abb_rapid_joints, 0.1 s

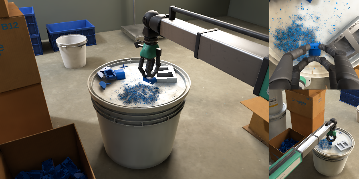R joints -5 195 182 1 -90 69, 905 79 481, 0 2 -100, 44 -90 -1, 20, tips 18 -16 146, 18 19 146, -18 5 142, -18 -5 142. Torso joints 397. Camera 86 497 966, 78 -33 -53, -39 -92 -1
MoveAbsJ [-5.0,194.8,182.4,0.9,-89.6,69.0], vmax, fine, tool0;
g_MoveTo 19.5;
Set_thumb [18.4,-16.3,146.4];
Set_index [18.4,19.2,146.4];
Set_middle [-18.4,5.2,142.2];
Set_ring [-18.4,-5.2,142.2];
Set_torso [396.5];

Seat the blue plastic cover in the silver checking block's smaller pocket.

MoveAbsJ [-1.8,210.1,197.8,2.2,-89.5,51.6], vmax, fine, tool0;
g_MoveTo 4.9;
Set_thumb [18.4,7.0,135.5];
Set_index [18.4,-15.2,129.5];
Set_middle [-18.4,-14.1,130.9];
Set_ring [-18.4,14.1,131.0];
